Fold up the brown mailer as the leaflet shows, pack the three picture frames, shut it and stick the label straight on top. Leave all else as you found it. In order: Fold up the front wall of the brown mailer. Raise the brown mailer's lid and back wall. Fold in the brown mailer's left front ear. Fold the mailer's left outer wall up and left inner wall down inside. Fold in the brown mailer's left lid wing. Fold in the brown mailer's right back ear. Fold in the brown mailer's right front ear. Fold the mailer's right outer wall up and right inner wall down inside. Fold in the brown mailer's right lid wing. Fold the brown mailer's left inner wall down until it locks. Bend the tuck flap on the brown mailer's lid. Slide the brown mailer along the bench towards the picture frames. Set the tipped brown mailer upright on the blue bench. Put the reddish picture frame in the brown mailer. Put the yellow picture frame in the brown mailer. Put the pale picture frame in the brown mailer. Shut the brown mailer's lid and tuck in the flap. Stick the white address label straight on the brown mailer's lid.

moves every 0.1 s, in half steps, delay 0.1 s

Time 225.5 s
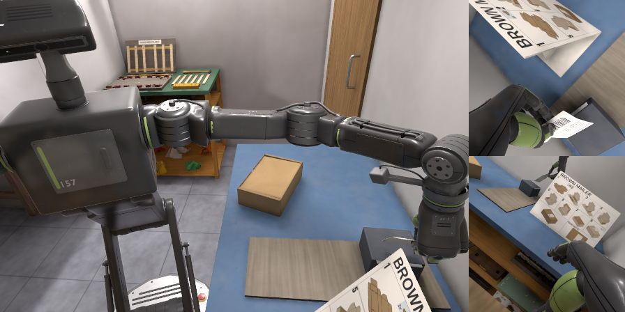C532 R425639295516597517598482509096t515488623i521606624m504606625r488607621l472604602e333613322 L590622357527579555513441580000t515458623i522448625m504445624r488450622l472448609e539578412

B462515555
B455517564
B452518568
B452517568
B456515563
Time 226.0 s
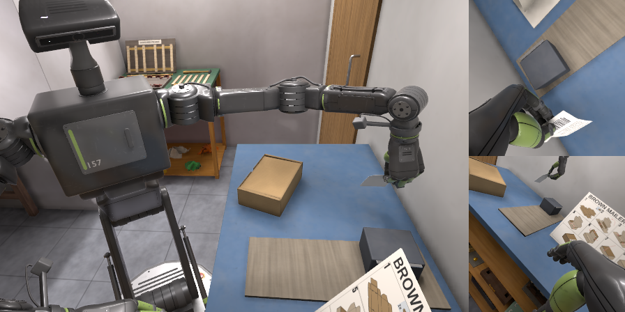C532 R449638325512597519594483528096t515488623i521606624m504606625r488607621l472604602e352613330 L599623418515580558497442581000t515458623i522448625m504445624r488450622l472448609e538578457

B463513554
B472510541
B483507525
B493504511
B496507512
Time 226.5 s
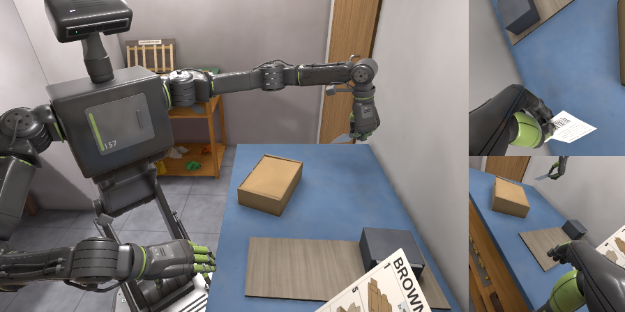C532 R464638353509597520588482544096t515488623i521606624m504606625r488607621l472604602e369613341 L595622471505580560483442580000t515458623i522448625m504445624r488450622l472448609e529578498

B492516525
B485527543
B478536556
B474541565
Lt500491496 B472543569
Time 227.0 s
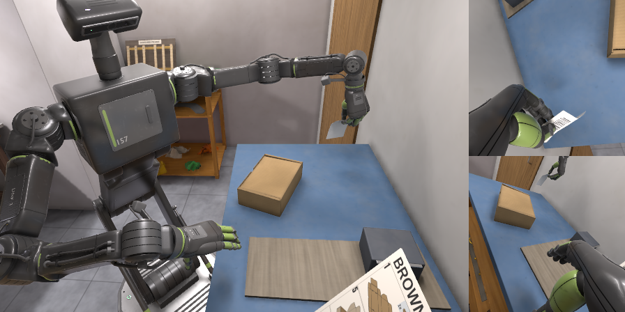C532 R481639370507597522582482554096t515488623i521606624m504606625r488607621l472604602e386613349 L596622503498579561474441576000t515458623i522448625m504445624r488450622l472448609e527578524

B472542569
B475539563
B479533554
B485524541
B491515525
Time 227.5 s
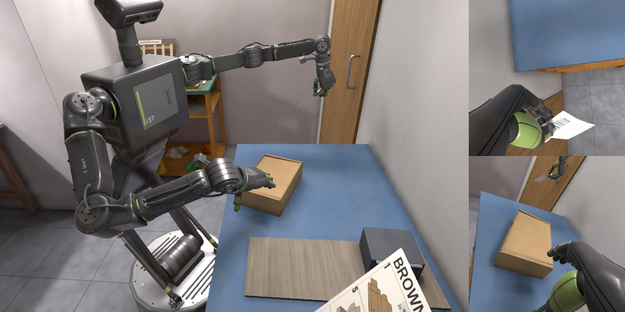C532 R505638418501597522567483573096t515488623i521606624m504606625r488607621l472604602e419613373 L586623574483580558456442568000t515458623i522448625m504445624r488450622l472448609e514578576

hold
hold
hold
hold
hold
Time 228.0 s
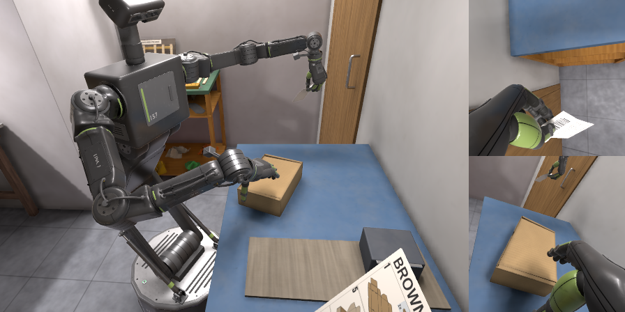C532 R508639425500597523564482575096t515488623i521606624m504606625r488607621l472604602e424613378 L582622584481580557453441566000t515458623i522448625m504445624r488450622l472448609e510578585

hold
hold
hold
hold
R497498498 L497496498
